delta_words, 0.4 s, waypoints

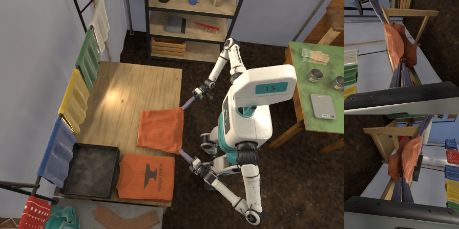R 167 1460 801, -71 34 -61, -26 -94 -23, 4. L 143 1461 464, -62 34 71, 23 94 -25, 4. Base. Camera 2304, 5 89 45, 100 -6 0

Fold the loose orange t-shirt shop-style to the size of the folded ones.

R left 2 up 16 near 1 tipaway 3 tipright 4 close 1 L left 3 up 17 tipnear 4 tipright 3 close 1 B500500500
